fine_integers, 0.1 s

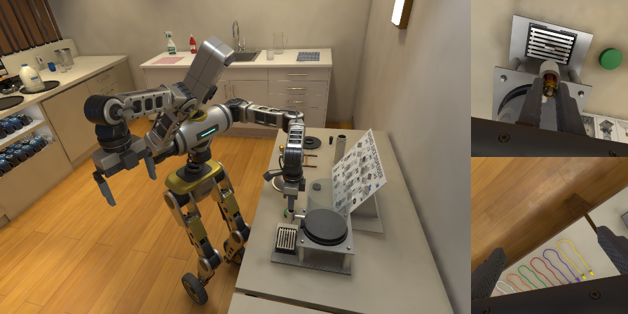R 345 -429 515, 0 0 -100, -10 100 0, 110. L 509 30 224, 0 0 -100, -50 86 0, 17. Base. Camera 933 -606 941, -62 56 -55, 71 70 -8
34528,-42945,51503,-1513,31373,-21,11000,50902,2964,22437,8177,-30313,-29,1665,0,0,0

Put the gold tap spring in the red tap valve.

34519,-42942,51509,-1513,31372,-22,11000,50901,2965,21238,8198,-30321,-1,0,29,0,0
